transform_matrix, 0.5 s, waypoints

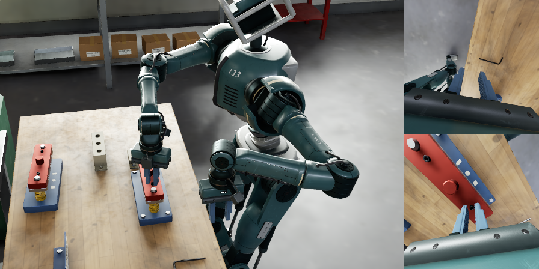R 422 171 124, 0 -2 -100, -84 54 -1, 15. L 296 429 168, 0 -1 -100, 99 -11 0, 32. Base. Camera 703 1416 1154, -28 -78 -56, -95 32 2
right matrix: -0.542 -0.841 0.002 0.422 -0.840 0.542 -0.015 0.171 0.012 -0.010 -1.000 0.124; gripper: 0.015
left matrix: 0.106 0.994 -0.005 0.296 0.994 -0.106 -0.008 0.429 -0.008 -0.004 -1.000 0.168; gripper: 0.032
base: 0.000 0.000 0.000

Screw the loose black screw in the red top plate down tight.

right matrix: -0.534 -0.845 0.002 0.422 -0.845 0.534 -0.015 0.171 0.012 -0.010 -1.000 0.121; gripper: 0.002
